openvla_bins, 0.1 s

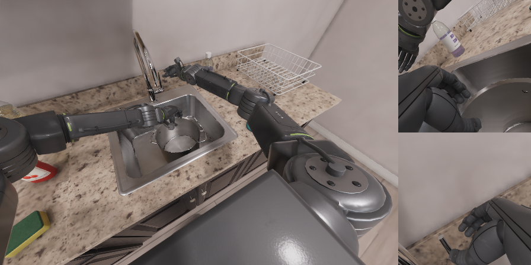R -176 -306 688, -92 16 35, 10 -78 61, 28, tips 12 19 104, 18 59 105, 4 60 106, -10 60 102, -23 62 92. L -100 -58 627, 19 43 89, -34 87 -35, 32, tips 13 -17 105, 18 -61 105, 3 -61 105, -10 -62 102, -23 -64 92. Camera 673, 0 -62 -79

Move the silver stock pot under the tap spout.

128 128 128 128 128 128 89 128 128 128 128 128 128 128 128 128 128 128 128 128 128 128 137 125 133 131 133 138 101 128 128 128 128 128 128 128 128 128 128 128 128 128 128 128
